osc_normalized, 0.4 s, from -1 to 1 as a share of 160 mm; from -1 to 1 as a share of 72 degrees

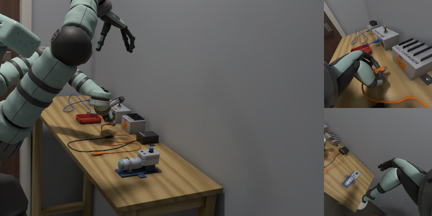R 457 -101 428, 0 0 -100, 100 0 0, 81, tips 13 -10 103, 18 89 104, 3 90 105. L 640 303 34, 51 0 -86, 2 -100 1, 4, tips 15 -26 90, 16 -48 92, 6 -38 53. Base. Camera -43 -1273 614, 49 83 -27, 87 -48 9

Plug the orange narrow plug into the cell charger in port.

[0.000, 0.000, 0.000, 0.000, 0.000, 0.000, -1.00, 0.000, 0.000, 0.000, 0.000, 0.000, 0.000, 0.000, 0.000, 0.000, 0.020, 0.003, -0.023, 0.005, 0.004, -0.012, 1.00, 0.000, 0.037, 0.022, -0.005, -0.031, 0.025, 0.000, 0.000, 0.000, 0.000, 0.000, 0.000]
